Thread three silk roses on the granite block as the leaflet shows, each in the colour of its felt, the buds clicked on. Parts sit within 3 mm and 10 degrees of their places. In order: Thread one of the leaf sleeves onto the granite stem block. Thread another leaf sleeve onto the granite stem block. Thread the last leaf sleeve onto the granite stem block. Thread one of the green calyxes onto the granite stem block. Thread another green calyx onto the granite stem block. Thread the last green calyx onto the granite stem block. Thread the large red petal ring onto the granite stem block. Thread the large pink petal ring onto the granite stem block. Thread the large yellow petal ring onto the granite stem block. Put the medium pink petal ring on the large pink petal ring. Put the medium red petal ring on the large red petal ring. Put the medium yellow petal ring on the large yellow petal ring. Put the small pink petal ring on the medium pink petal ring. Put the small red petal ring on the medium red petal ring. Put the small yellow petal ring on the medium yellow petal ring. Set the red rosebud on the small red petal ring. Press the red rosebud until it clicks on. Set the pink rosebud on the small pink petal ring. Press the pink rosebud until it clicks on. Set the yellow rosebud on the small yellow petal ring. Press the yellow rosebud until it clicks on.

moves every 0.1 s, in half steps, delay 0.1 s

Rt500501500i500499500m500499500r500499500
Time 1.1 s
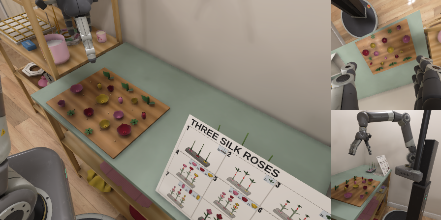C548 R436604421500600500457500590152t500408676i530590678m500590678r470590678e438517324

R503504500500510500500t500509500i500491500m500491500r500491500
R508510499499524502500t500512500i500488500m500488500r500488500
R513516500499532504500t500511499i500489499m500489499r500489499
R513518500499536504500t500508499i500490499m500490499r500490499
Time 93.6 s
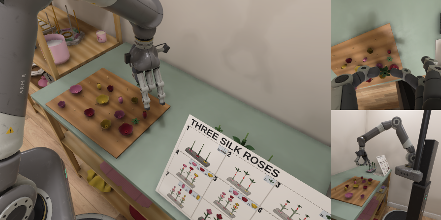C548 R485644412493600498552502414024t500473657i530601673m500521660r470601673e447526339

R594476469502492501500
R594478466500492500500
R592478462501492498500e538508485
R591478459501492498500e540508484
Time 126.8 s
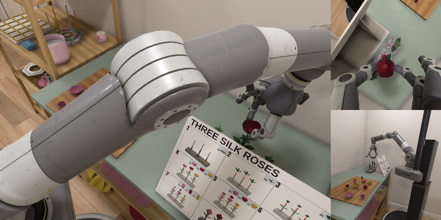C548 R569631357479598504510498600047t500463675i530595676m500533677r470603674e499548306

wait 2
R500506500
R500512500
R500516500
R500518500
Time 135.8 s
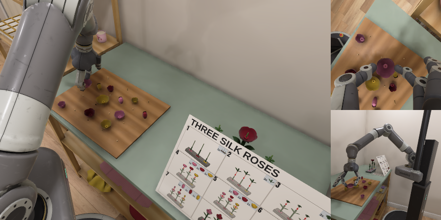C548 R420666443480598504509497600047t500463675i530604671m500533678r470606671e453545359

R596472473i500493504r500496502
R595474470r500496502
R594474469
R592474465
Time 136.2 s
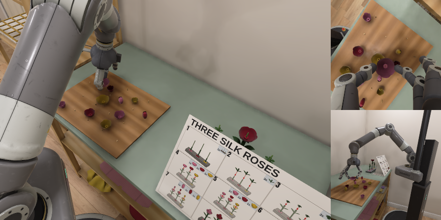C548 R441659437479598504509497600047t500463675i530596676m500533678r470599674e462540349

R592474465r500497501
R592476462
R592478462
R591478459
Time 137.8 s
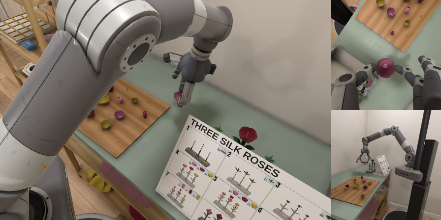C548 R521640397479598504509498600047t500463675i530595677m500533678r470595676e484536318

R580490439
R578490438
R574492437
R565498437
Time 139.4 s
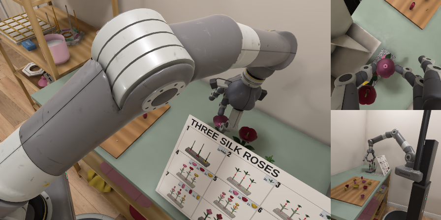C548 R551643372479598504509498600047t500463675i530595677m500533678r470595676e494543309

hold
R500516500
R500530500
R500528500
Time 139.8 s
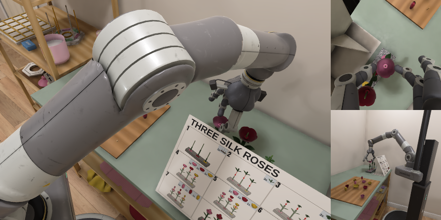C548 R551644372480598504509498600047t500463675i530595677m500533678r470595676e494543309

R500518500
hold
R500502500
hold
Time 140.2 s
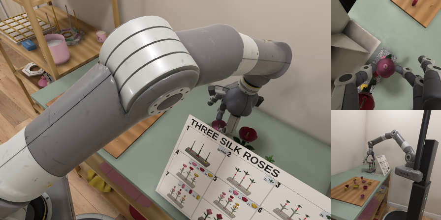C548 R551649372479598504509498600047t500463675i530595677m500533678r470595676e496545310

hold
R500498500t500506499m500490498
Rt500502500m500497500
R500496500t500499500m500501500
R500494500t500498500m500502500
R498484499t500497500m500503500
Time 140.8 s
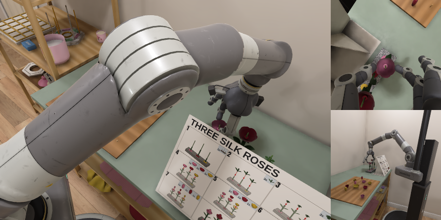C548 R551648372479598504509498600050t500462676i530595677m500535678r470595676e495545309

R498468499t500496500m500504500
R500448500t500487500i500514492m500512500r500514492
R497438503t500486500i500520488m500515500r500519489
R478448526500498500500t500488500i500521487r500522486
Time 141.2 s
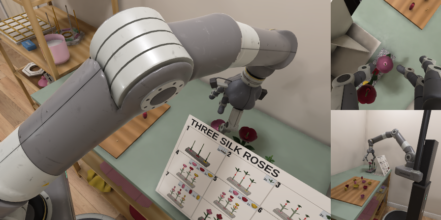C548 R551640372480598504509498600064t500455676i530601673m500543678r470601673e493542309

R456466549500494500500i500515489r500517488e484488516
R439486566499490502500i500511491
R431502570499490502500i500508494r500507495
R427512569500492500500
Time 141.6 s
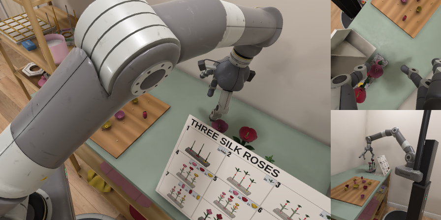C548 R540634383479598502504498600082t500446676i530621660m500552678r470621659e489539312

R424516566500492500500r500502498
R420518561500490500500
R420520558500490500500
R418520557500490500500
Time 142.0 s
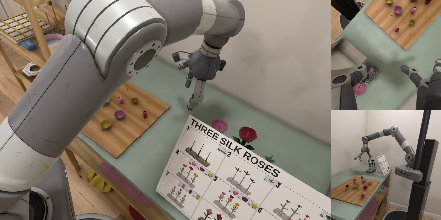C548 R523637397479598500497499600082t500446676i530624657m500552678r470624657e485538319

R417522556502492501500
R417522553503492500500
R415524549501490498500
R413524545500490500500
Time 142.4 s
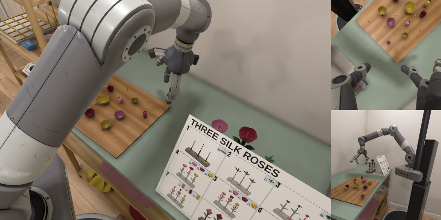C548 R504643409479598499490498599082t500446676i530624657m500552678r470624657e481537326

R412526543502490501500
R411528541502492501500
R411526538500492500500e488508529
R410528536500490500500
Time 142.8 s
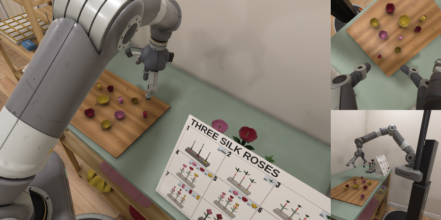C548 R484649419479598498483499599082t500446676i530624657m500552678r470624657e477538333

R409530534500490500500
R408530530502492501500
R407530527503492500500
R408532522501490498500
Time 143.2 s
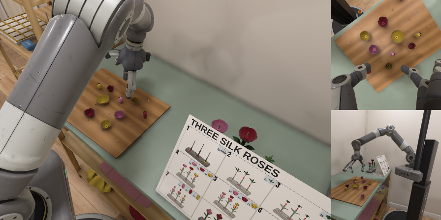C548 R464655426479598496476499597082t500446676i530624657m500552678r470624657e473540341

R408534520500490500500
R411536517502492501500
R422538513502492501500
R441536505502494501500
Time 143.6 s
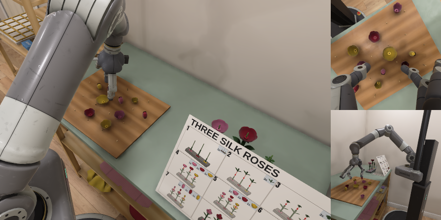C548 R444663430480598495469499595082t500446676i530624657m500552678r470624657e468543349

R462532502500496500500
R483518499
hold
R502498501
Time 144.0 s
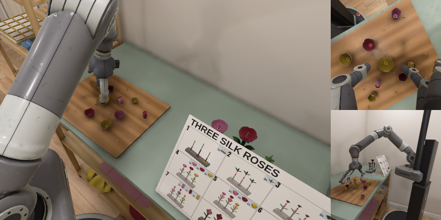C548 R436669430480598494467499594082t500446676i530624657m500552678r470624657e465546354

hold
R500502500t500504500m500496500
R500520500t500505500m500495500
R502536501t500505500m500495500
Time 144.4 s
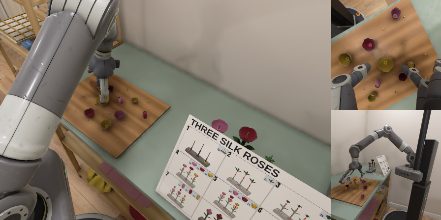C548 R436669430480598494467499594080t500447676i530624657m500550678r470624657e465546354

R502540501t500505500m500495500
R500536500t500505500m500495500
R500526500t500505500m500495500
R500516500t500505500m500495500
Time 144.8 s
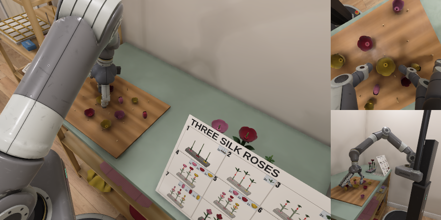C548 R436678431480598494467499594068t500453676i530624657m500544678r470624657e466550357

R500506500t500505500m500495500
Rt500505500m500495500
Rt500505500m500495500
Rt500505500m500495500
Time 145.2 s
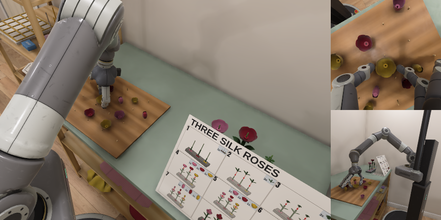C548 R437679431480598494467499594058t500458676i530624657m500539678r470624657e466552358

Rt500505500m500495500
Rt500501500m500499500
Rt500503499i500499501m500494498r500498502
Rt500506498i500495504m500489497r500495505
Rt500509498i500492507m500486497r500493506
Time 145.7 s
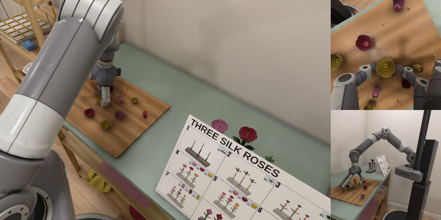C548 R437679431480598494467499594052t500461676i530624658m500536678r470624658e466552358

Ri500492506r500492506
R500498500t500509498i500492506r500492506
R500486500i500492506r500492506
R504472498i500492505r500492505
